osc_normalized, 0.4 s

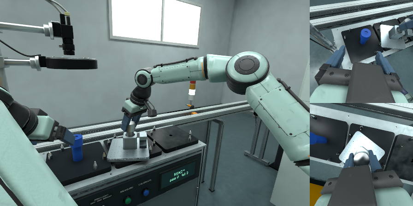R 512 3 975, 36 16 -92, 39 -92 0, 43. L 440 265 1008, 65 -35 -68, -48 -88 0, 94. Camera -56 225 1233, 83 -50 -25, -51 -86 3

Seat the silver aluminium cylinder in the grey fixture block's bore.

[-0.001, 0.000, -0.015, 0.000, 0.000, 0.000, 0.29, 0.000, 0.000, 0.000, 0.000, 0.000, 0.000, -1.00]
